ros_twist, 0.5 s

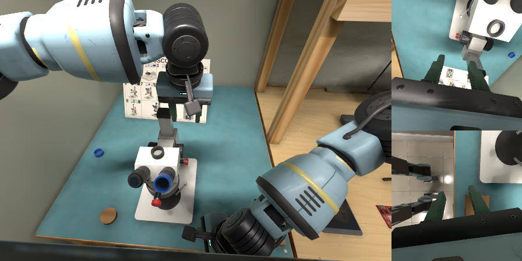R 242 0 87, 8 41 -91, 97 19 17, 46. L 472 46 336, 17 4 -98, -2 100 3, 48. Base. Head 3 47. Camera 134 4 648, 68 3 -73, 5 -100 0

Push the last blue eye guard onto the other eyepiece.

right_twist: {linear: {x: 0.000, y: 0.000, z: 0.000}, angular: {x: 0.00, y: 0.00, z: 0.00}}
right_gripper: {position: 0.046}
left_twist: {linear: {x: 0.009, y: 0.059, z: 0.081}, angular: {x: 0.08, y: 0.00, z: 0.34}}
left_gripper: {position: 0.054}
cmd_vel: {linear: {x: 0.001, y: 0.000}, angular: {z: 0.000}}
head: {pan: 0.00, tilt: 0.00}
